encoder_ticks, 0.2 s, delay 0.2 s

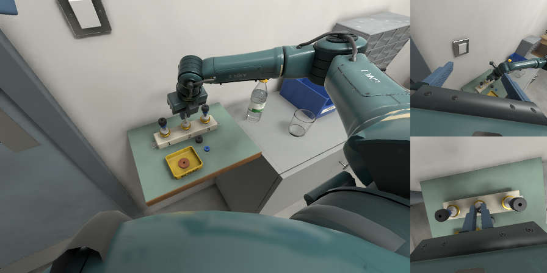R joints 86 43 -98 99 -113 69 60, 543 -185 100, 36 1 -93, 3 -100 0, 11. L joints 80 48 -36 128 -104 71 26, 435 91 476, 67 -67 -33, -73 -68 -10, 110. Torso joints 441. Base. Head -27 49. Camera 99 -36 516, 58 -30 -75, -46 -89 0
3028,2535,935,3177,762,2829,2733,11,2959,2593,1643,3501,864,2857,2349,110,441,0,0,2048,1739,2605

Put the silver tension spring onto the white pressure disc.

3016,2532,931,3172,751,2819,2737,7,2959,2593,1643,3501,864,2857,2349,110,441,0,0,2048,1739,2604
